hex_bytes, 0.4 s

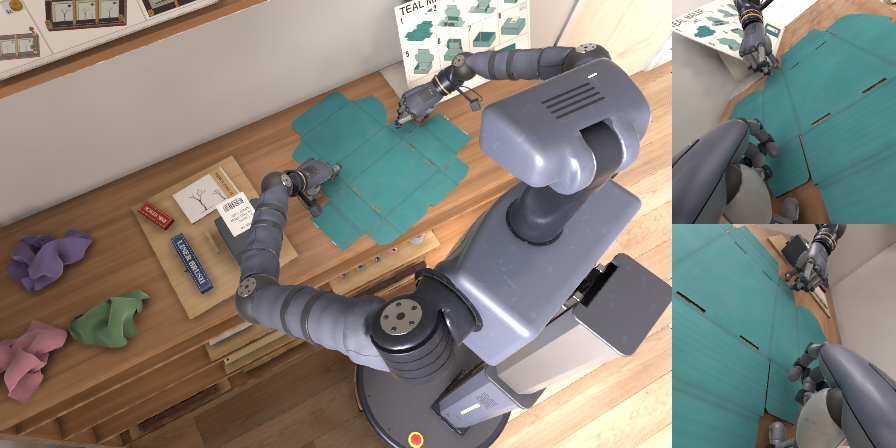R 191 1167 892, -27 96 6, -83 -20 -52, 30, tips 16 15 107, 16 78 108, 6 43 74, -10 40 66, -22 39 60. L -43 1167 683, 14 98 16, -66 21 -72, 31, tips 16 -16 107, 16 -78 108, 6 -44 74, -10 -41 66, -22 -40 60. Base. Camera 1171, -1 90 44, 100 1 0

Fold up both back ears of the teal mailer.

8068768157EF805822AF380080080080080080080080080080080080080080080080476681F7FC80581CAD0800800800800800800800800800800800800800800800800800800
